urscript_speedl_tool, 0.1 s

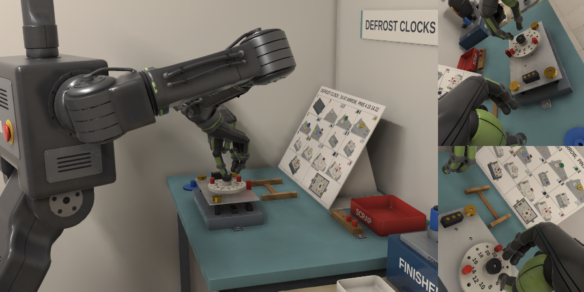R 16 388 1321, 2 100 1, 81 -2 58, 19, tips 15 30 124, 23 64 125, 7 64 125, -10 41 66, -22 40 60. L -16 388 1548, 0 100 0, -50 0 86, 35, tips 15 -22 125, 24 -72 125, 7 -72 125, -10 -40 66, -21 -39 60. Base. Camera 514, -1 24 97, 100 3 0

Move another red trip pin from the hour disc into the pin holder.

speedl(in_tool([0.105, -0.074, 0.010, 0.06, 0.02, -0.14]), a=5) # right
rq_move(205) # right
set_thumb([0.000, 0.000, 0.000]) # right
set_index([0.000, 0.000, 0.000]) # right
set_middle([0.000, 0.000, 0.000]) # right
set_ring([0.000, 0.000, 0.000]) # right
set_little([0.000, 0.000, 0.000]) # right
speedl(in_tool([0.000, 0.000, 0.000, 0.00, 0.00, 0.00]), a=5) # left
rq_move(160) # left
set_thumb([0.000, 0.000, 0.000]) # left
set_index([0.000, 0.000, 0.000]) # left
set_middle([0.000, 0.000, 0.000]) # left
set_ring([0.000, 0.000, 0.000]) # left
set_little([0.000, 0.000, 0.000]) # left
set_base([0.000, 0.000, 0.00])
